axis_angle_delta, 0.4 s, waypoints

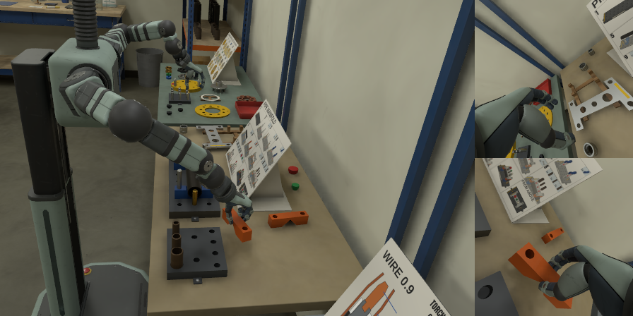R 496 -331 91, 1 0 -100, 95 30 1, 24, tips 12 21 104, 20 58 105, 6 58 105, -9 35 48. L 410 426 254, 0 0 -100, -91 -41 0, 56, tips 13 -5 104, 20 -73 106, 6 -74 105, -8 -34 56. Base. Camera 288 -1288 808, 17 87 -46, 98 -15 8

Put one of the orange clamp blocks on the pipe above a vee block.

right position: -3.2 5.6 3.0; rotation: -0.02 0.01 1.00 18.3; gripper: 1.0; thumb: 0.3 2.7 -1.0; index: -0.2 -1.4 -0.4; middle: -0.1 -1.3 -0.5; ring: 0.0 0.0 0.0
left position: 0.1 0.1 0.0; rotation: 0.12 -0.03 -0.99 0.3; gripper: 5.5; thumb: 0.0 0.0 0.0; index: 0.0 0.0 0.0; middle: 0.0 0.0 0.0; ring: 0.0 0.0 0.0
base: 0.0 0.0 0.0
